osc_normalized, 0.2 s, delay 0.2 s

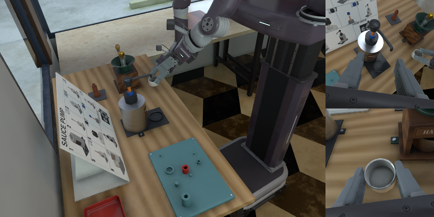R 392 -347 47, 80 4 -60, 5 -100 0, 54. L 476 -43 312, 44 -60 -67, -77 -63 7, 54. Base. Camera 809 615 743, -32 -69 -65, -87 48 -8

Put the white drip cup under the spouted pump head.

[0.130, 0.272, 0.002, 0.012, -0.003, 0.102, -0.03, 0.000, 0.000, 0.000, 0.000, 0.000, 0.000, -0.16, 0.000, 0.000, 0.000]
